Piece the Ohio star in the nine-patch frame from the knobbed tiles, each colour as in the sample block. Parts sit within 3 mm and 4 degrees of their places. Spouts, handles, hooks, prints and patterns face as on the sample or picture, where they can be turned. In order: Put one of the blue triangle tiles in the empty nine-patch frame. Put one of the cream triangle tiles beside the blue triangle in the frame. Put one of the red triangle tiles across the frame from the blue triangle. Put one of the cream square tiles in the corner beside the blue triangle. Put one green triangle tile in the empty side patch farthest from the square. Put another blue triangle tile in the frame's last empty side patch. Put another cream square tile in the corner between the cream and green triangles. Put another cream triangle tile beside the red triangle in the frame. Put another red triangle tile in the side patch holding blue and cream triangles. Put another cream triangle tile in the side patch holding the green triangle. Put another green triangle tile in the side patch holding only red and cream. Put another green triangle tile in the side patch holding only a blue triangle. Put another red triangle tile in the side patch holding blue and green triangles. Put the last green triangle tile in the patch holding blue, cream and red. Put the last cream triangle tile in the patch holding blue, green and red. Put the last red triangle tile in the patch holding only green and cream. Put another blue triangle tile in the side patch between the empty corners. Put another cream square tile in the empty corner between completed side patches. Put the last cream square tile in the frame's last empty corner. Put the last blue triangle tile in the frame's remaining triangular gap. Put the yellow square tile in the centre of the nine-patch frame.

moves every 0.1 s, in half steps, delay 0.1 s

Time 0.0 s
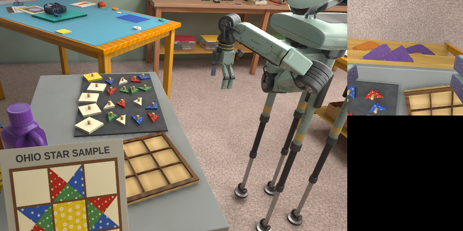C532 R556626522500600500531500405120e629595478

hold
B501501501
B503504502
B506507504
B509511506
B512515508
B515518510
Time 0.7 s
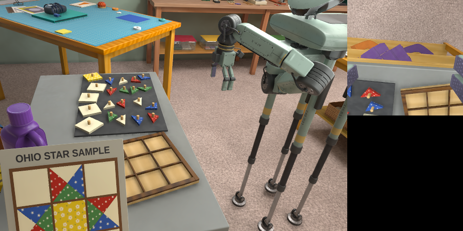C532 R556626516500600500532500405120e629595471

B518521512
B521525513
B524528515
B526531517
B528533519
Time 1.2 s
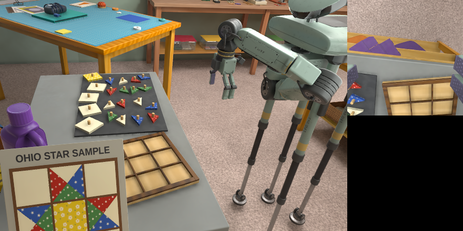C532 R552626494500600500537500407120e627595452

B529536519
B531538520
B534541522
B535542523
B535543524
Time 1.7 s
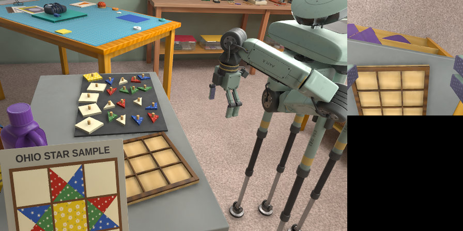C532 R550626459500600500544500410120e628595422

B535544524
B537546525
B538546525
B538546525
B538547525
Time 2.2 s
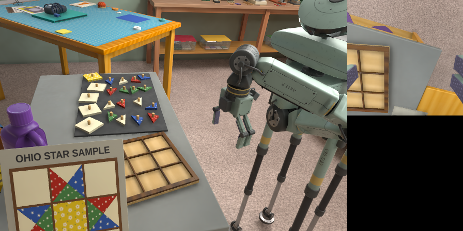C532 R550626418500600500552500415120e632595388

B538546525
B537545525
B536544524
B535543524
B535542523
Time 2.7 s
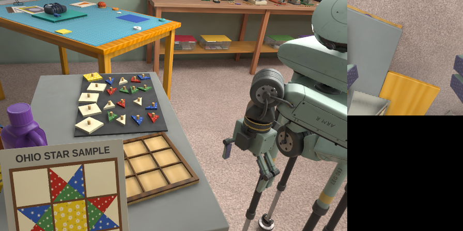C532 R555626377500600500559500420120e638595354

B533540522
B531538521
B529535519
B527533517
B525530516
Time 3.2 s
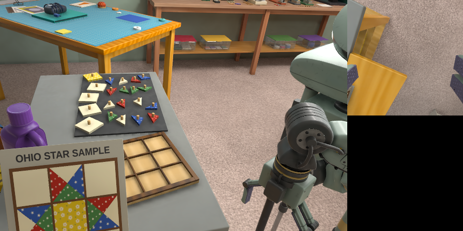C532 R561626342500600500566500425120e646595327

B523527515
B519523513
B517520511
B514517509
B511514508
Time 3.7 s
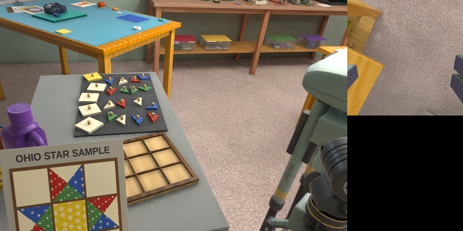C532 R567626320500600500569500428120e652595311

B508510506
B505506503
hold
hold
hold
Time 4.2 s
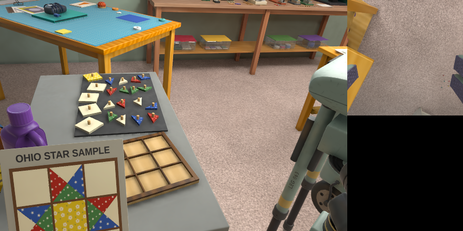C532 R569626314500600500570500429120e654595307

hold
B500498499
B499494497
B497490494
B496487492
